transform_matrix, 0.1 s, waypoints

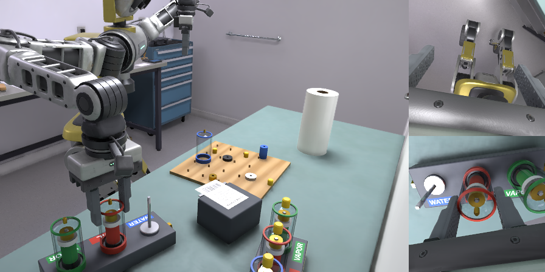R 162 -658 114, 0 0 -100, -69 -72 0, 46. L 254 115 287, 0 0 -100, 0 -100 0, 110. Base. Camera 311 -1145 476, 2 92 -39, 100 0 5
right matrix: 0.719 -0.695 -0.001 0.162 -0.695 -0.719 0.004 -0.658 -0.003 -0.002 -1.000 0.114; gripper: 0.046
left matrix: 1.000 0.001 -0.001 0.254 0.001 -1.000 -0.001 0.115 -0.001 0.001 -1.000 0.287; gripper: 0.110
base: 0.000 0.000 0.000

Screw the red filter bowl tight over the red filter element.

right matrix: 0.313 -0.950 0.001 0.162 -0.950 -0.313 0.004 -0.658 -0.004 -0.002 -1.000 0.113; gripper: 0.040
left matrix: 1.000 0.000 -0.001 0.255 0.000 -1.000 -0.001 0.115 -0.001 0.001 -1.000 0.287
